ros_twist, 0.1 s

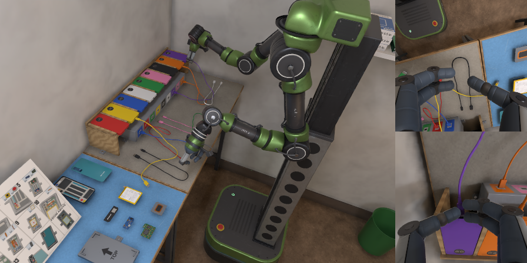R 655 -428 129, 20 -1 -98, -14 99 -4, 3, tips 0 -10 129, 12 11 131, -12 11 131. L 327 331 122, 8 1 -100, 34 94 3, 18, tips 0 18 129, 12 -17 131, -12 -17 131. Base. Camera 68 1113 1063, 22 -70 -68, -92 -38 9

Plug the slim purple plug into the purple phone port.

right_twist: {linear: {x: -0.024, y: -0.004, z: -0.005}, angular: {x: 0.06, y: -0.14, z: -0.09}}
right_gripper: {position: 0.011}
right_thumb: {thumb_x: 0.000, thumb_y: -0.021, thumb_z: 0.001}
right_index: {index_x: 0.000, index_y: 0.021, index_z: 0.001}
right_middle: {middle_x: 0.000, middle_y: 0.021, middle_z: 0.000}
left_twist: {linear: {x: 0.000, y: 0.000, z: 0.000}, angular: {x: 0.00, y: 0.00, z: 0.00}}
left_gripper: {position: 0.018}
left_thumb: {thumb_x: 0.000, thumb_y: 0.000, thumb_z: 0.000}
left_index: {index_x: 0.000, index_y: 0.000, index_z: 0.000}
left_middle: {middle_x: 0.000, middle_y: 0.000, middle_z: 0.000}
cmd_vel: {linear: {x: 0.000, y: 0.000}, angular: {z: 0.00}}
